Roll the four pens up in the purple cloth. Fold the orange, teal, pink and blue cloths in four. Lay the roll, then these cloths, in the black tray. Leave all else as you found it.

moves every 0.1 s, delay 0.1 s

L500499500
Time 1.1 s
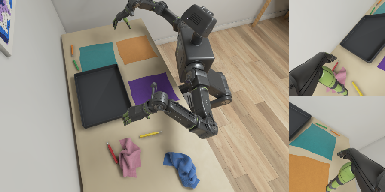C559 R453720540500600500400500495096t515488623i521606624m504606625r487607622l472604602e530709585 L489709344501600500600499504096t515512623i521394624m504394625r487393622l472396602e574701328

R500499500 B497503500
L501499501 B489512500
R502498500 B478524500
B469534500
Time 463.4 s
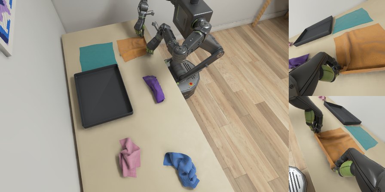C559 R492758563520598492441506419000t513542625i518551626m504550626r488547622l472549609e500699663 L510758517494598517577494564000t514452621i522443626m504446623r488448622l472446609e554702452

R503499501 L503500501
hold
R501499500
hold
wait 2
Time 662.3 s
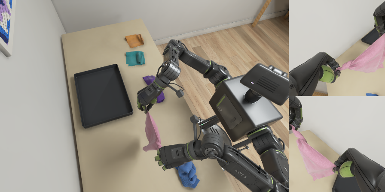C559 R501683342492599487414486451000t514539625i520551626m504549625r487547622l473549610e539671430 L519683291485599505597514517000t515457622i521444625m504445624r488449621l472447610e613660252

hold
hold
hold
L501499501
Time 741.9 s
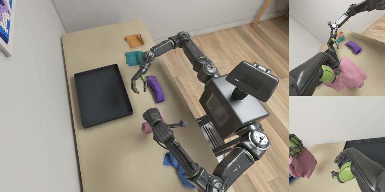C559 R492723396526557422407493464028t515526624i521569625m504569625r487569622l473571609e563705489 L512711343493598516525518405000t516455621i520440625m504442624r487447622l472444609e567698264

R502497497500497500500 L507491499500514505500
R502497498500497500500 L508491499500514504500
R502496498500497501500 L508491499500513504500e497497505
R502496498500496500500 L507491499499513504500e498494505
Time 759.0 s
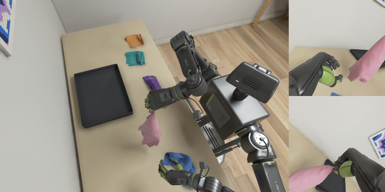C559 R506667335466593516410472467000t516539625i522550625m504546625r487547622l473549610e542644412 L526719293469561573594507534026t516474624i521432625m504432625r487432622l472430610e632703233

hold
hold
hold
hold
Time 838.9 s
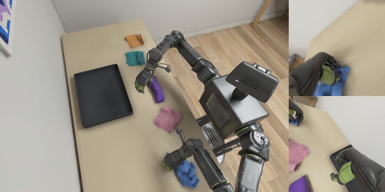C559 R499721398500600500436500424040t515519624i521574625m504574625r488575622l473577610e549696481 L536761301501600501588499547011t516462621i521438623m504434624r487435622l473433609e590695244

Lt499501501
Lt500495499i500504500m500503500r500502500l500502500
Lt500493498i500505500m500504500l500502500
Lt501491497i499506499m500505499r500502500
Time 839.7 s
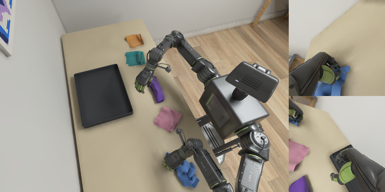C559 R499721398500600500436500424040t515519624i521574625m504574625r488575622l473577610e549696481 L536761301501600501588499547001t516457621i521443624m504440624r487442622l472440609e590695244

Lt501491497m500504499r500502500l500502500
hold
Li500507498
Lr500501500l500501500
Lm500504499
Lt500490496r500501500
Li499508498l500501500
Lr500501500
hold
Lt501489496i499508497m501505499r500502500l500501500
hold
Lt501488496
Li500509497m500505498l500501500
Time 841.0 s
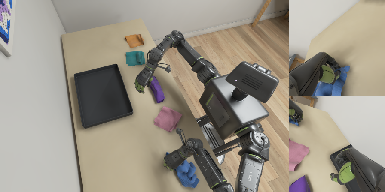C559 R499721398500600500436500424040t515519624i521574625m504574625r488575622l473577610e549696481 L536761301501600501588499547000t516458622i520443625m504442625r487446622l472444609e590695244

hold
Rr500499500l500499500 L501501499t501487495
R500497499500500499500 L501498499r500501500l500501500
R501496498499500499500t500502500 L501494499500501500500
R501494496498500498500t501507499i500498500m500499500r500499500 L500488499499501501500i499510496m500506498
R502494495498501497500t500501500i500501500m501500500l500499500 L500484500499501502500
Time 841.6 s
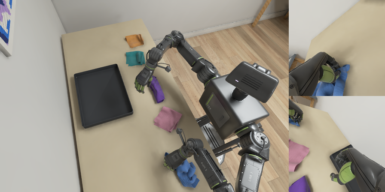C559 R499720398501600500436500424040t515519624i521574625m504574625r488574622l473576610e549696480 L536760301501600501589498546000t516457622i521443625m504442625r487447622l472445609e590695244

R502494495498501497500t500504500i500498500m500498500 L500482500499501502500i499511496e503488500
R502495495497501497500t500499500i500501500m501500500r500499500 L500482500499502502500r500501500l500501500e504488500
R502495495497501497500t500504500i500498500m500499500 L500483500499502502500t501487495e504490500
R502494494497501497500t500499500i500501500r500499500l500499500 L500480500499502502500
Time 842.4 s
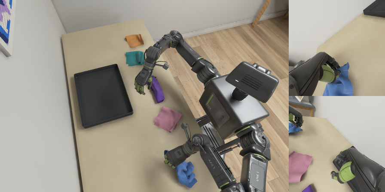C559 R500715391513598487432500426032t515525624i521572625m504573625r488572622l473575610e546694478 L535740301492600496591509541000t516457622i520442625m504443625r487448622l472446609e594685244

R503492482491504490500t500499500i500498500m500498500 L497454501496505509500e512481501
R504493482491504490500i500501500m500500501 L497454501496504509500m501505498e512483501
R504493482490504490500t500504500i500498500m500499500 L497454501497504510500t501486494m501506498r500501500l500501500e512485502
R504493482490504491500t500499500i500501500l499499500 L497454501497504510500e512486501
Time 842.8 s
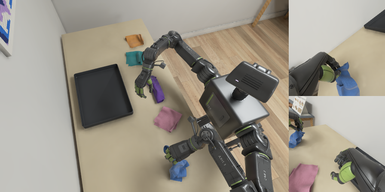C559 R502712382528591471428500430034t515523624i521572625m504572626r488572622l473574610e542693475 L532718302476597491591526533000t517457623i521442626m504443625r487448622l472446609e601675245

R505493481490504491500t500504499i500498500m500498499 L497454501496504510500i499513495e510487502
R505494481490504491500t500498500m500499500 L496455501496504510500m500506497e509489502
R505495481491504492500 L496455501497504510500e510490502
R505496481491504492500t500499500i500501500r500499500 L496454500498504510500e510490502
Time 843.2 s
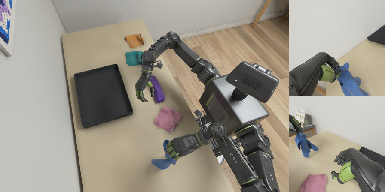C559 R504709374537583457425500434030t515525624i521571625m504570625r488572622l472573610e541694474 L530700302463592488588539527000t517457623i522442626m504443626r487449622l472447609e604671245

R505496480490504492500t500504500i500499500m500499500 L497454501498504510500
R505496480490503493500t500499500i500501500m501500500 L497455501497504511500
R505496480491503493500t500503500i500498500m500499500 L496455501497503511500
R505496480491504493500t500499500i500501500l500499500 L495455501498503511500
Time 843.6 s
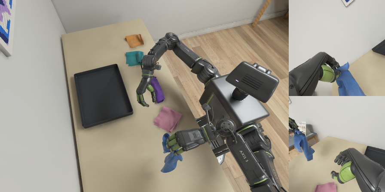C559 R506707365543571444421500438029t515526624i521570625m504570625r488571622l472573610e539694473 L527681303449585487583553520000t517457623i522442626m504444626r487449622l472447609e608667246

R505496480491504493500t500499500i500499500 L495455501498504510500e505492504
R505497480491503493500 L496456501498504510500e506492503
R505497479490503493500 L496455501498504511500e503493504
R505497479490504493500i500501500r500499500 L495455501498503511500e501493504
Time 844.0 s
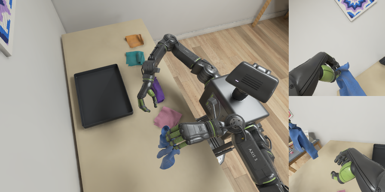C559 R508705356547558433418500442030t515525624i521570625m504569625r488571622l472572610e537695471 L524661303436576488575565514000t517457623i522442626m504444626r487449622l472447609e610663248

R506498479491504494500t500505500i500499500m500499500 L495456501498503511500e499493505
R506498479491503494500t500499500i500501500m501500500 L495456502498504511500e498494504
R505498478491503494500t500503500i500498500m500499500 L495455501499504512500e497494505
R505499479492504495500t500498500i500500501m500501500 L495457501499503511500e497495505
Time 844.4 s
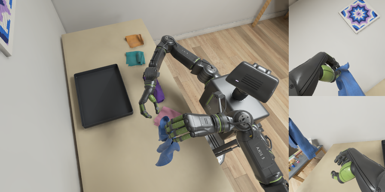C559 R510704345549541423415500447029t515526624i521570625m504569625r488570622l472572610e533696466 L521639304423563490562578507000t517457623i522442626m504444626r487449622l472447609e609659250

R504499483493503496500 L496466501499503509500e497496505
R504499488495502497500 L498476501499502507500
R502499494 L500487500
R502498498499500500500i500500499
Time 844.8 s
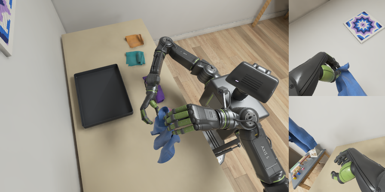C559 R511704338547532418413500450030t515525624i521570626m504570625r488570622l472572610e531695464 L518626305416554493554584504000t517457623i522442626m504444625r487449622l472447609e608658252

hold
R500499501
Re501495500
hold
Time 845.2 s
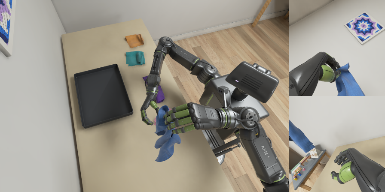C559 R511704338548531418413500450030t515525624i521569625m504570625r488570622l472572610e530695463 L518625305416553493553585504000t517457623i522442626m504444625r487449622l472447609e608658252

hold
hold
hold
hold
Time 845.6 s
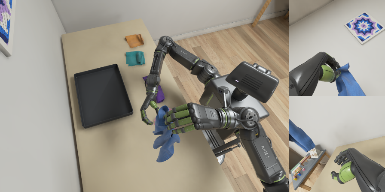C559 R511704338547531418413500450030t515525624i521570625m504570625r488570622l472572610e531693463 L518625305416553493553585504000t517457623i522442626m504444625r487449622l472447609e608658252

hold
hold
hold
L501499501
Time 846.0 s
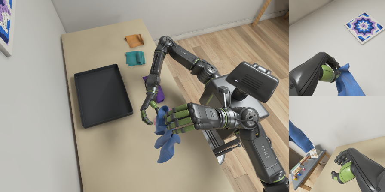C559 R511704338547531418413500450030t515525624i521570625m504570625r488570622l472572610e531693463 L518625305416553493553585504000t517457623i522442626m504444625r487449622l472447609e608658252

hold
hold
hold
hold
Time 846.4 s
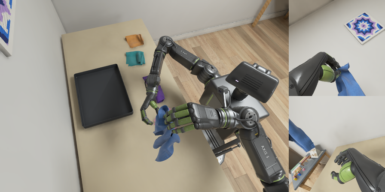C559 R511704338547531418413500450030t515525624i521570625m504570625r488570622l472572610e531693463 L518625305416553493553585504000t517457623i522442626m504444625r487449622l472447609e608658252

hold
hold
hold
hold
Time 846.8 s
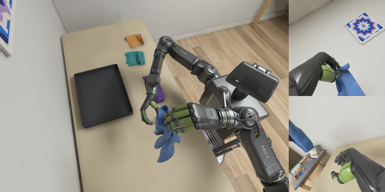C559 R511704338547531418413500450030t515525624i521570625m504570625r488570622l472572610e531693463 L518625305416553493553585504000t517457623i522442626m504444625r487449622l472447609e608658252

hold
hold
hold
hold
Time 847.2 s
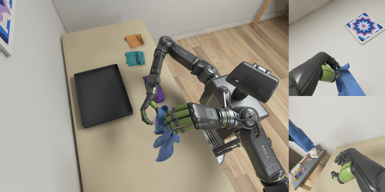C559 R511704338547531418413500450030t515525624i521570625m504570625r488570622l472572610e531693463 L518625305416553493553585504000t517457623i522442626m504444625r487449622l472447609e608658252

hold
hold
hold
hold
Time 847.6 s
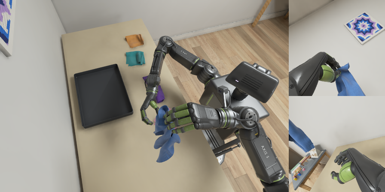C559 R511704338547531418413500450030t515525624i521570625m504570625r488570622l472572610e531693463 L518625305416553493553585504000t517457623i522442626m504444625r487449622l472447609e608658252

hold
hold
hold
hold
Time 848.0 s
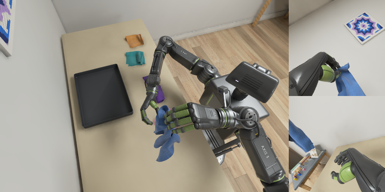C559 R511704338547531418413500450030t515525624i521570625m504570625r488570622l472572610e531693463 L518625305416553493553585504000t517457623i522442626m504444625r487449622l472447609e608658252

hold
hold
hold
hold
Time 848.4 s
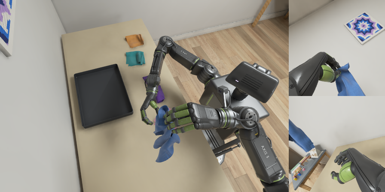C559 R511704338547531418413500450030t515525624i521570625m504570625r488570622l472572610e531693463 L518625305416553493553585504000t517457623i522442626m504444625r487449622l472447609e608658252

hold
hold
hold
hold
R500498500500503500500 L499499501500499500500
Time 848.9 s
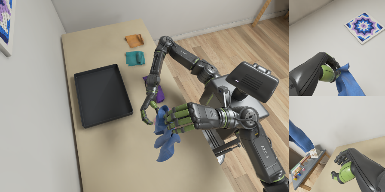C559 R511704338547531418413500450030t515525624i521570625m504570625r488570622l472572610e531693463 L518625305416553493553585504000t517457623i522442626m504444625r487449622l472447609e608658252

R498497500500505500500 L496500501500498500500
R497496501499506500500e504485500 L493501501500497500500
R497496501499507500500e504489502 L491502501500496500500
R496495501499509500500t500501500m500499500 L490503502500496500500
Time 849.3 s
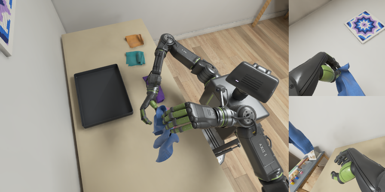C559 R510703338542530415410500456030t515525624i521570625m504570625r488570622l472572610e532688464 L516626305416553490553585506000t517457623i522442626m504444625r487449622l472447609e606657253

R494494501499510500500t501506499i500498499m500498499 L489503502500495500500
R492493502499511500500t500501500i500500501m500499500 L488503502500495501500
R493493502499512500500t500499500 L488503502500495501500
R494493501499512500500t500497501 L488503502500494500500
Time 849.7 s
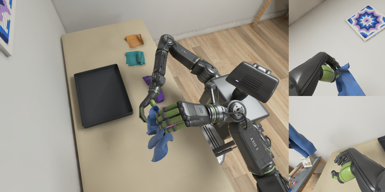C559 R507701338530529409405499469026t515528624i521569625m504568625r488570622l472572610e532692464 L511627306416553485552585509000t517457623i522442626m504444625r487449622l472447609e602655257

R494493501498511500500 L488502502500494500500
R494493501498510500500i500499499 L488502502500495500500
R494494501499511500500 L488503502500495500500
R494494500499511500500l500499500 L488503501500495500500
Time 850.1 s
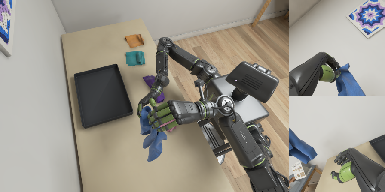C559 R503698339512527404401499487029t515525624i521569625m504569625r488570622l472572610e530696463 L505629307418553477551585514000t517457623i522442626m504444625r487449622l472447609e596653262

R494493500498511500500 L488503502500495500500
R495493501498511500500 L488502501500495500500e491495512
R495493501499511500500 L488503502500495501500e492495512
R494493500499511500500 L489502502500494501500
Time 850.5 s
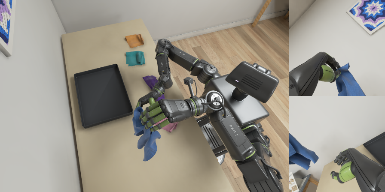C559 R499695339496524403400499504029t515525624i521569625m504569625r488570622l472571610e527696459 L499631307420553471550585518000t517457623i522442626m504444625r487449622l472447609e592652267

R494493500499510500500 L489503502500494500500
R494494500499511500500r500499500 L488502501500495500500
R494494500499511501500 L488503501500495500500
R495494500499511501500e491504484 L488503501500495500500
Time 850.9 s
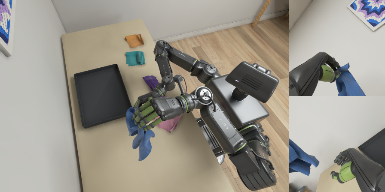C559 R496693339482523404402499518029t515525624i521569625m504569625r488569622l472571610e525695455 L494632308423553465548585522000t517457623i522442626m504444625r487449622l472447609e588651271

R495493500499511500500e490508481 L488502502500495500500
R495494500499510500500e490510482 L490502501500495500500
R496495500499508500500e493506485 L493502501500496500500
R498496499499505500500e495505491 L496501501
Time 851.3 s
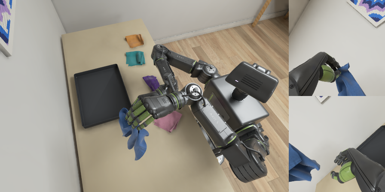C559 R492691340467522408406499533029t515525624i521569625m504569625r488569622l472571610e521698448 L488633309426553459547585525000t517457623i522442626m504444625r487449622l472447609e583651277

Re498502496 L499500500500499501500
hold
L502499499500500500500
hold
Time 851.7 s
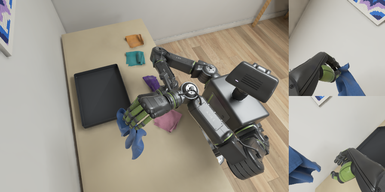C559 R491690340463521409407500538029t515525624i521569625m504569625r488569622l472571610e520699446 L487634309426553458546585526000t517457623i522442626m504444625r487449622l472447609e582651279

R501499500
L501499500
hold
hold
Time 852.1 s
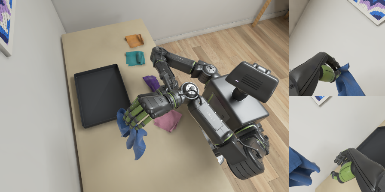C559 R491690340463521409407500538029t515525624i521569625m504569625r488569622l472571610e520699446 L486634309426553458546585526000t517457623i522442626m504444625r487449622l472447609e582651279

hold
hold
hold
hold
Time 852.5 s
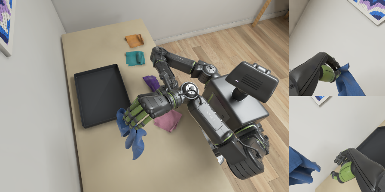C559 R491690340463521409407500538029t515525624i521569625m504569625r488569622l472571610e520699446 L486634309426553458546585526000t517457623i522442626m504444625r487449622l472447609e582651279

hold
hold
hold
hold
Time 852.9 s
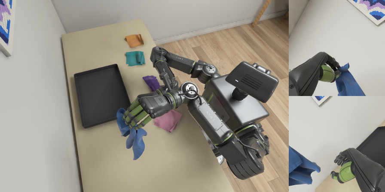C559 R491690340463521409407500538029t515525624i521569625m504569625r488569622l472571610e520699446 L486634309426553458546585526000t517457623i522442626m504444625r487449622l472447609e582651279

hold
hold
R500497499500497500500t500501500i500501500
R498494499500493500500l500499500
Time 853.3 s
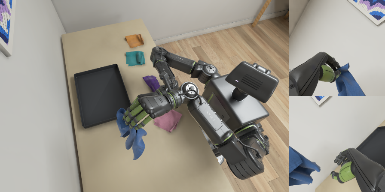C559 R491690340463521409407500538029t515525624i521569625m504569625r488569622l472571610e520699446 L486634309426553458546585526000t517457623i522442626m504444625r487449622l472447609e582651279

R497491499500489500500t500506499i500499500m500499500
R496489499500486500500t500501500
R495487499500484500500t500504499i500499500
R494487498499484500500t500498500i500499500
